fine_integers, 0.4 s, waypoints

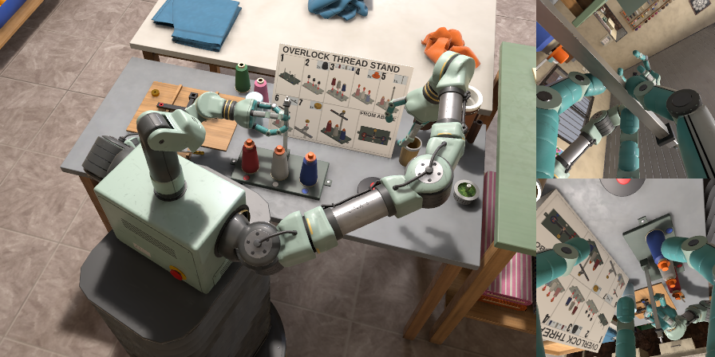R 568 -312 304, -5 29 -96, -78 59 22, 67, tips 0 -41 147, 36 21 147, -36 21 147. L 518 22 191, 33 -94 -1, 94 32 14, 25, tips 0 9 149, 18 -17 148, -26 -10 148. Base. Camera -373 -507 1321, 49 32 -81, 54 -84 -1
56794,-31210,30425,-13143,27225,4371,6736,0,-4147,14677,3631,2068,14673,-3611,2100,14667,51781,2240,19061,10423,12701,-8526,2485,0,872,14874,1811,-1680,14790,-2588,-1030,14778,0,0,0

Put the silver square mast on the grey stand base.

56853,-31216,30406,-13156,27281,4204,6736,0,-4106,14676,3635,2080,14666,-3589,2116,14662,51780,2279,18378,10575,12796,-8565,1113,0,-633,14188,2036,-934,14752,-1890,49,14383,-1,27,-10
